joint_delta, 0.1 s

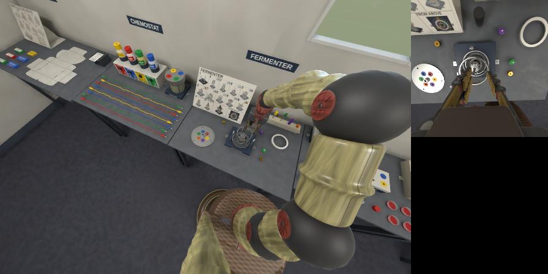R joints -15 11 28 103 1 38 16, 522 132 970, 0 1 -100, -4 -100 -1, 40. Torso joints 252. Base. Camera 32 219 1722, 40 17 -90, 40 -92 0

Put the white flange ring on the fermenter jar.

R555513495482499512446540 B500500500
